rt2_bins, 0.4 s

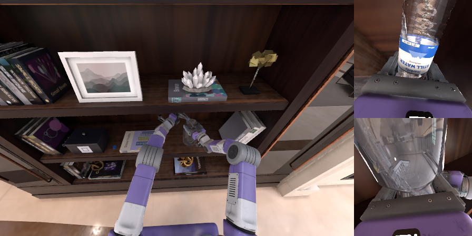R 714 -133 233, 88 47 0, -47 88 0, 85. L 777 -63 311, 82 -58 0, -14 -20 97, 66. Camera 55 -4 907, 74 -4 -67, -5 -100 0

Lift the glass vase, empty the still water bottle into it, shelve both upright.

0 128 128 128 128 128 128 51 126 126 131 138 119 128 92
